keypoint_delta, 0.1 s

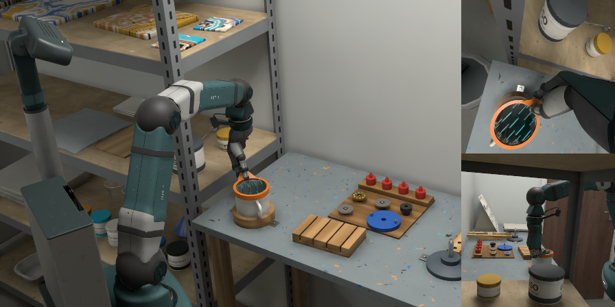R -54 969 1729, 22 80 -56, -29 60 74, 0, tips 15 39 124, 23 54 125, 6 53 125. Base. Camera 1074, -4 46 89, 100 10 0

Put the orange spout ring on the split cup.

R501505499t500514495i499495498m500491495 B500500500
